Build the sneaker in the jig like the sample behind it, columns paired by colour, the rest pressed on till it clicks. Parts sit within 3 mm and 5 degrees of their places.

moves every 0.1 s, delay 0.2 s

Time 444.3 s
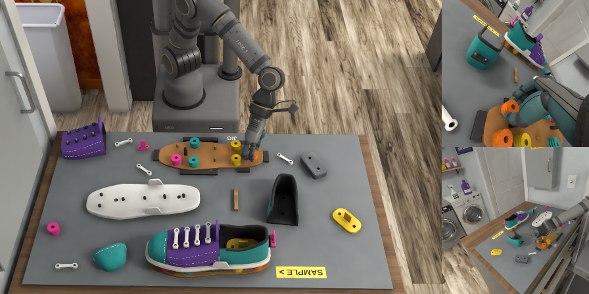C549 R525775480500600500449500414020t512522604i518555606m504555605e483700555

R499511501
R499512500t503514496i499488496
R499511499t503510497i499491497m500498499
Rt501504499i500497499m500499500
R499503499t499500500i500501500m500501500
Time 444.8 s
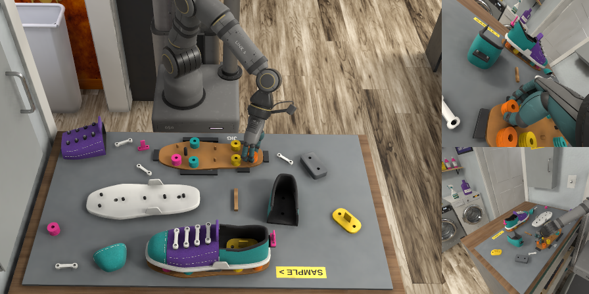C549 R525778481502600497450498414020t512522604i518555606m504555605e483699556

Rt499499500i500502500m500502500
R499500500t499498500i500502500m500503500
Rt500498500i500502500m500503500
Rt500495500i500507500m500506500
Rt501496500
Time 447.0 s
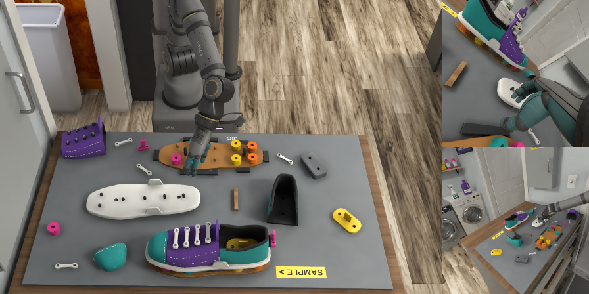C549 R484769462491600498452494412042t512512604i518566605m503567605e475698558

R424500466500499507500
R425500466500498507500
R425501466499498507500
R425501466499499507500
R424502466499499507500
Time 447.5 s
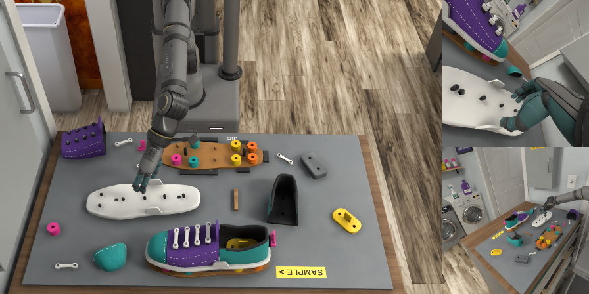C549 R452769448482598499455490411042t512512604i518566605m503567605e473701548

R425503466500499507500
R425505466500498507500
R428510468500498506500
R432515469499499506500
R444517474499499505500
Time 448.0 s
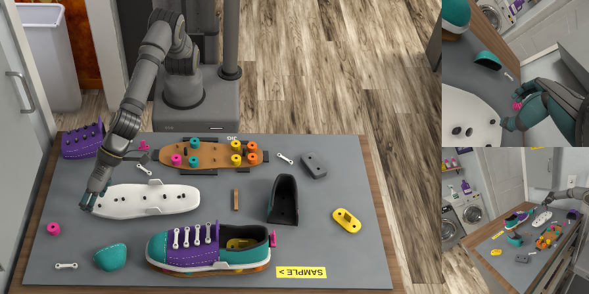C549 R420770434472596498458486410042t512512604i518566605m503567605e464709532

R457515480499499504500
R475510488
hold
hold
hold
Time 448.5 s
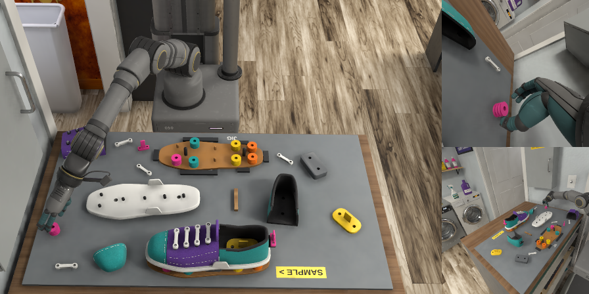C549 R397776424466594498460483410042t512512604i518566605m503567605e452723521

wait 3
R501499500
hold
R501500500
R501500500
hold
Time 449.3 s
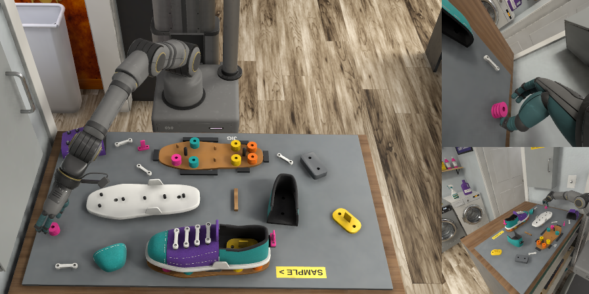C549 R397776424466594497460483410042t512512604i518566605m503567605e452723521

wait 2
R500506499
R500513499500500501500
R500517499
R500516499t500504500i500497500m500498500
Rt500506500i500495500m500496500
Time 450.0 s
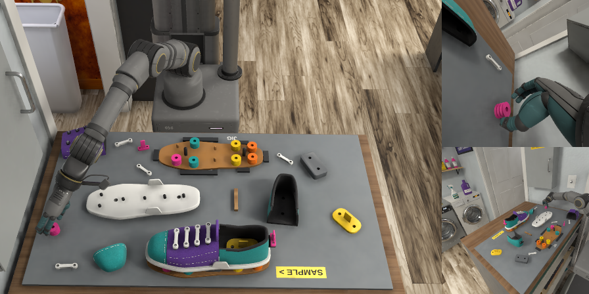C549 R397778423465594497460483410042t512512604i518566605m503567605e452724520

R499505500i500495500m500496500
Rt500505500i500495500m500496500
Rt500504500i500495500m500496500
Rt500504500i500494500m500496500
Rt500504500i500494500m500496500
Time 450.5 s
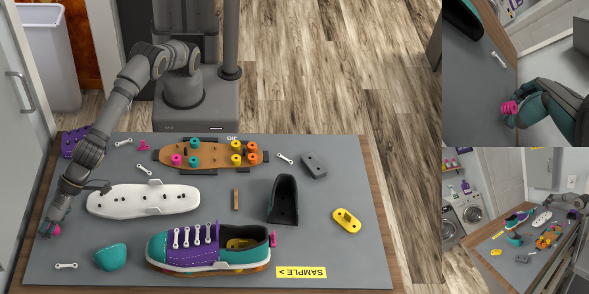C549 R397782423465594497461482410030t512518604i518560605m503562605e453725519

Rt500504500i500494500m500496500
Rt500499500i500499500m500496501
Rm500496500
Rm500495500
Rt501506499i500495499m500499499
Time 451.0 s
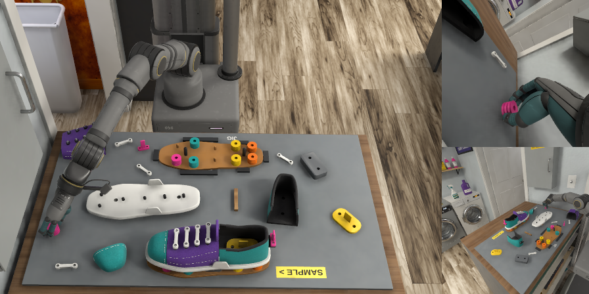C549 R397782423465594497460482410024t512520605i518555606m503557605e453725519

Rt501514497i500490498m500498499
Rt502522494i499486496m500496498
R501498501t502519495i499488496
R503489503t501514496i499491496
R508478507
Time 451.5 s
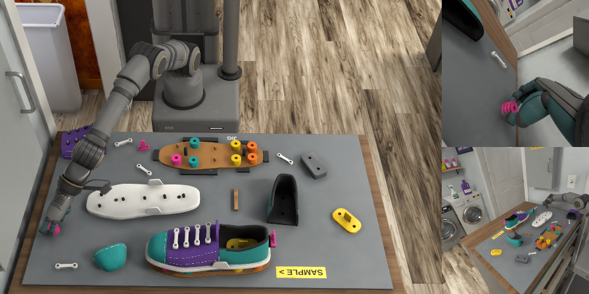C549 R397782423465594497460483410020t512522604i518553606m503555605e453725519

R521471520i500491497
R537472534
R551480548e535451546
R558488555t502516496i499489497
R560496558t502518495i499488496m501494498
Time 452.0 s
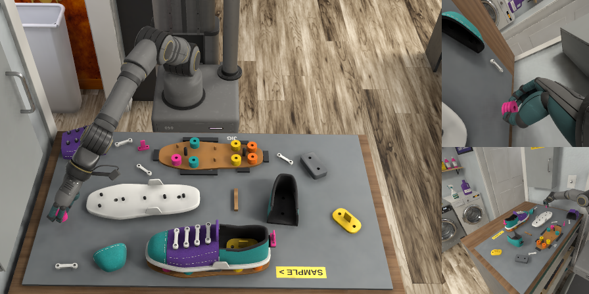C549 R405773430465593497461482410020t512522604i518553605m503555605e457716525

R561499558t502520494i499487496
R562501558501505499500
R562501558501510499500
R562501558501514500500m500493497
R561501558501516500500
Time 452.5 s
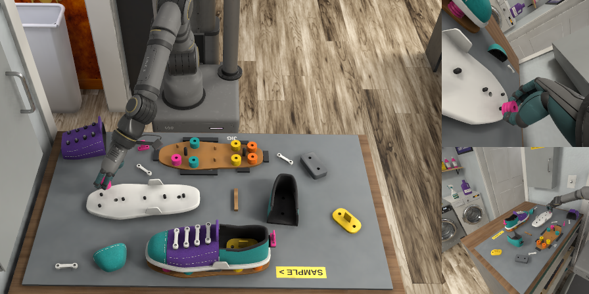C549 R430771454465594497459482411019t512522604i519553605m504555605e471701548

R561500557501516500500
R561500557501516500500
R559502555501515500500
R555505552501514500500
R545509542501512500500
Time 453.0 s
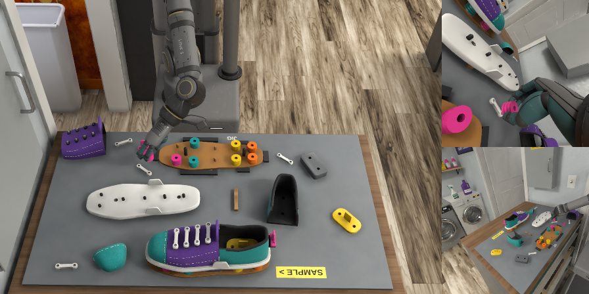C549 R456772478465594505441482422019t512522604i519553605m504555605e471697566

R533511531501509500500
R519509518501506500500
hold
R503502502t502514496i499491497m500496499
hold
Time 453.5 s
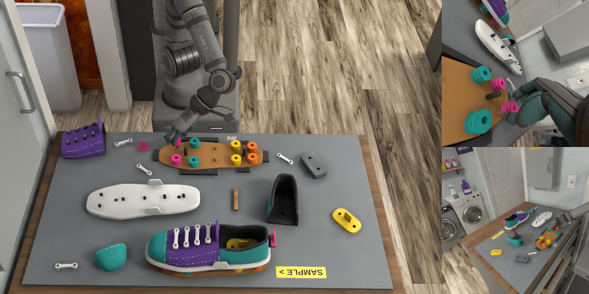C549 R472775493466594510430482430019t512522604i519553605m504555605e471697569

hold
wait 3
R498500499
hold
hold
hold
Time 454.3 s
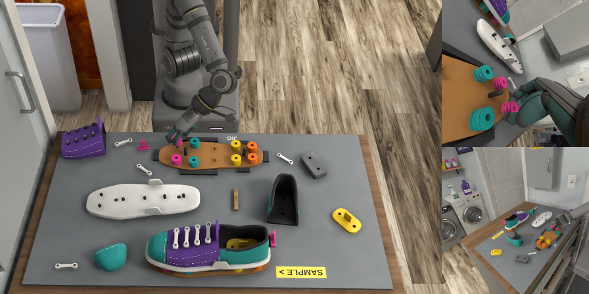C549 R472775494466594510430483431019t512522604i518553605m503555605e472697569

hold
R499501499499500498500
R499503499499500497500
R499507499499500497500
R500510499
R500511499
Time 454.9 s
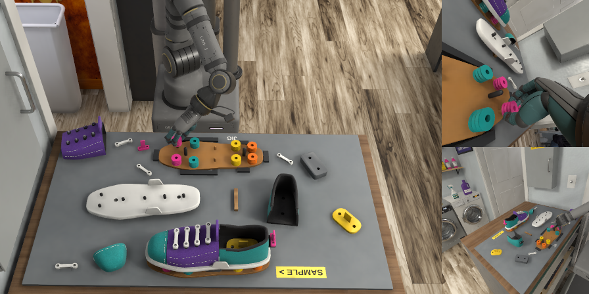C549 R472776493468594510430483431019t512522604i518553605m503555605e471697569

R500510499t502510498i499493498m500497499
Rt501504499i500498499m500499499
Rt500499500i500501500m500501500
R499501500i500501500m500502500
Rt500498500i500502500m500502500
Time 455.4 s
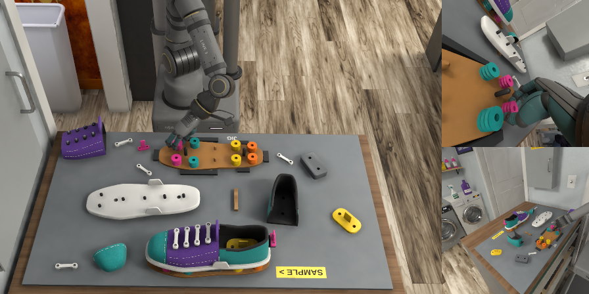C549 R472780493469595509429484431021t513521604i518554606m503556605e472697568

Rt500498500i500502500m500503500
Rt500494500i500507500m500505500
Ri500508500m500505500
Ri499506500
Rt500496500
Rt501497500
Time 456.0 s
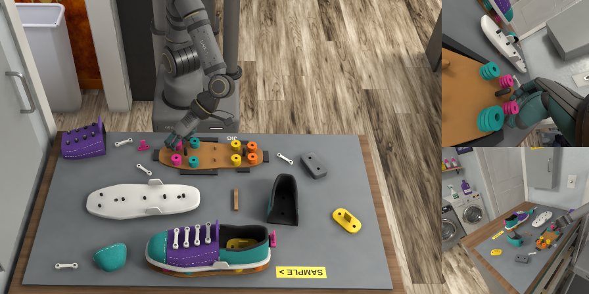C549 R472780493469595509429484431031t512517604i519560606m503561605e472697568

hold
hold
R499484499
R499471499
R499471499t500501500
hold
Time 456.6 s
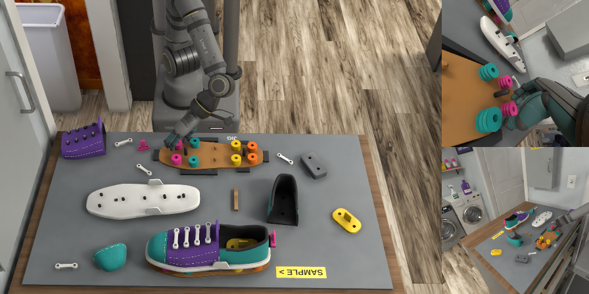C549 R472778493469595509429484431037t513514604i518563606m503563605e472697568

R500495500t500502500
hold
hold
hold
Rt500499500i500503500m500501500
Rt499488501i500515499m500509500
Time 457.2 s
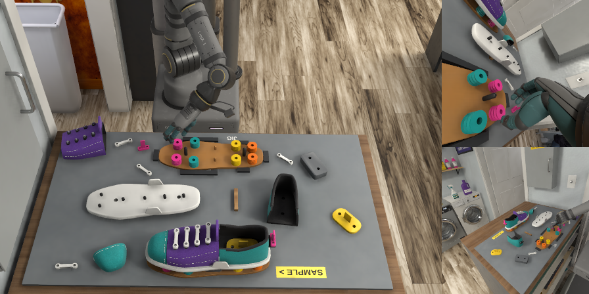C549 R472772493469595509429484431035t513515604i518563606m503563605e470697572

Rt499471497i500532493m500524497
Rt498461490i500540487m500538491
Rt498465485i500533485m500537488
Ri500519489m500524490
Rt502490491i500508494m500513492
hold
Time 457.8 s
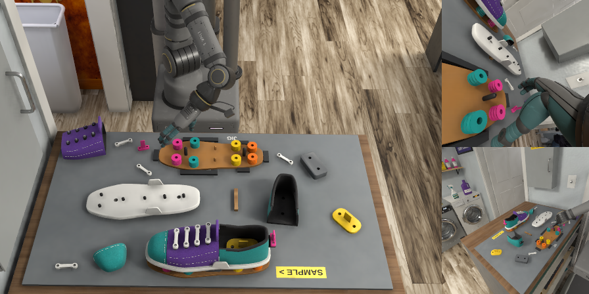C549 R472772493469595509429484431080t511479598i518602596m503597599e470697571

hold
R506488498500498499500t500504504i500494505m500493506
R515478497500494499500t500510508i500489509m500488509
R535473493501487498500t500511509i500488509m500488509
R552478491502480498500t500509506i500488508m500489507
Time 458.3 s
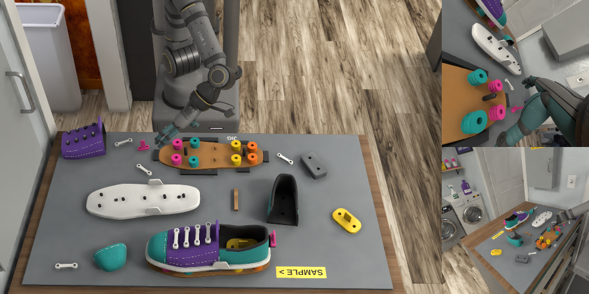C549 R472771493469595509430484431080t513470590i518609590m503609592e470697572

R568486488503475498500i500494504m500495503
R574493487503472498500t500503502i500495503m500496502
R577498487503471498500t500504502
R578500487503471498500t500501500i500494502m500496501
R578503487503471498500t500496497i500499500m500499500
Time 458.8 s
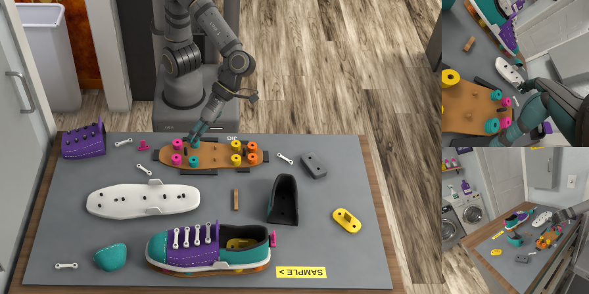C549 R493763489470595504451487414080t513482599i518595601m503595602e472697570

R577506487504471499500t500501501
R576511487504471499500t500508503i500496502m500498501
R575516487504472499500t500520505i500488503m500494501
R575519487503472499500t501529505i500482504m500490502
R575520487503472499500t500496499i500505498m500503500
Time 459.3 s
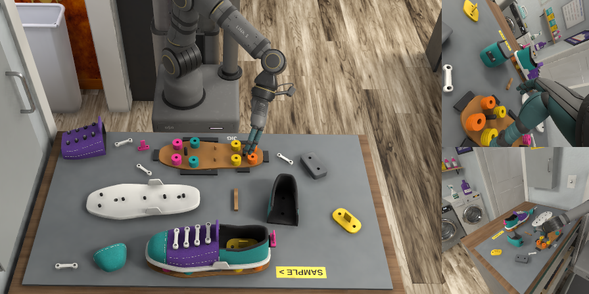C549 R526764484471596496490493401080t513484601i518592602m503593603e482698560

R572521488503472499500t500487497m500506499
R568521488503474500500
R556520490502478500500
R543517492502484500500
R525511495501490499500i500501500
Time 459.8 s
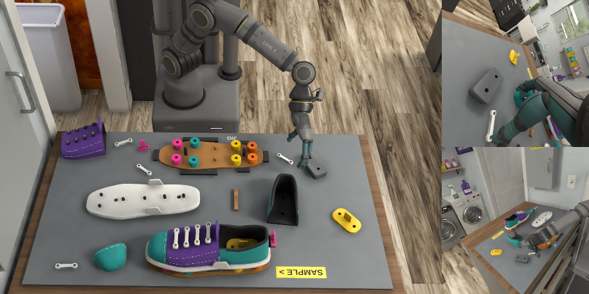C549 R557773479473596490529498404080t513488602i518591602m503593603e495705548

hold
hold
hold
hold
hold
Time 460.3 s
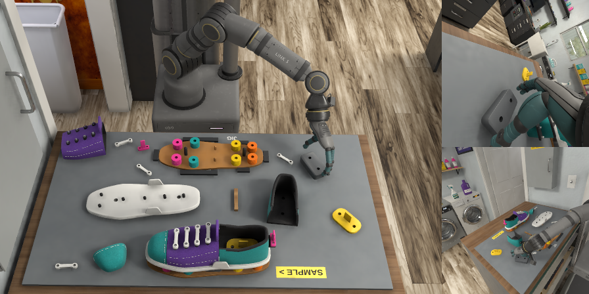C549 R569777477475596488543500410080t513485601i518593602m503594603e501710543

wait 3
R499508500
R499516500t500503501i500496502m500498501
R499516500t500505502i500494502m500495502
R499509499i500494502
Rt500503502i500496502m500496502
Rt500502501m500496501
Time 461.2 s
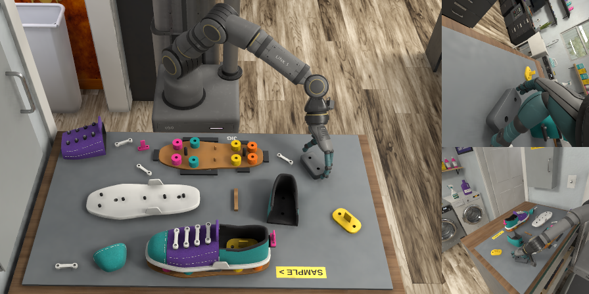C549 R569781477475596488543500410080t513487602i518590603m503592604e502711542

R499500500t500502501i500494501m500494500
Rt500503501
Rt500499500i500499500m500495500
Ri500502500m500495500
Rt500510502i500493501m500497500
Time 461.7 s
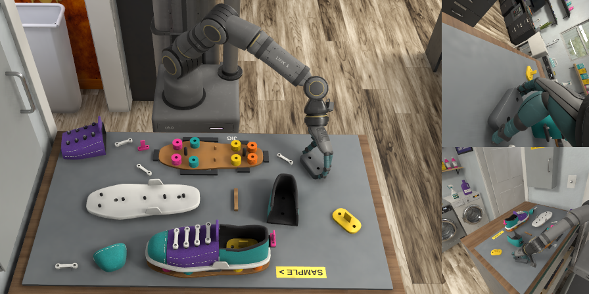C549 R569782477475596488543500410080t512490603i518584605m503584605e502711542

Rt501522504i500484502m500494500
Rt501532504i500479502m500491501
R498498499m500490500
R496489500t501532503i499479500m500487500
R490479500500501500500
R473472503500505500500
